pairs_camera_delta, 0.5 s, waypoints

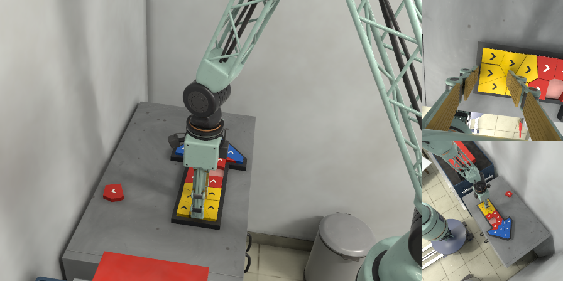R -31 164 1157, -7 80 60, 12 -59 80, 66. Base. Camera 886, 8 -80 -60

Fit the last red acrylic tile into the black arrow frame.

position x=-68 y=-32 z=+1 rotation rx=+0.0 ry=+0.4 rz=+0.3 grip=+13 | base forward=+0 left=+0 turn_left=+0.0
